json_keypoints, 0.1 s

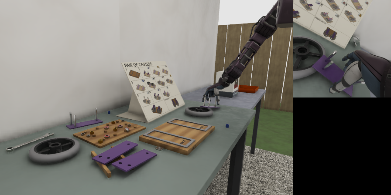R 416 -333 48, 3 16 -99, 98 -18 0, 60, tips 13 -5 104, 16 85 105, 3 49 94, -9 34 56, -18 32 50. Base. Camera 67 798 307, 56 -80 -21, -82 -58 1
{"arm": {"points": [412.2, -351.9, 166.3, 376.9, -325.6, 47.8, 455.3, -339.6, 48.1], "thumb": [12.7, -5.3, 104.4], "index": [16.5, 85.0, 105.3], "middle": [2.7, 48.9, 94.2], "ring": [-8.6, 33.9, 55.5], "little": [-18.2, 32.5, 49.7]}, "base": [0.0, 0.0, 0.000]}

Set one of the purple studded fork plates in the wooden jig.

{"arm": {"points": [412.1, -352.0, 166.3, 366.5, -323.8, 47.8, 465.5, -341.5, 48.2], "thumb": [12.7, -10.4, 103.8], "index": [19.9, 89.1, 104.8], "middle": [4.3, 86.2, 105.5], "ring": [-8.6, 33.9, 55.2], "little": [-18.0, 32.4, 49.7]}, "base": [0.1, 0.0, 0.000]}
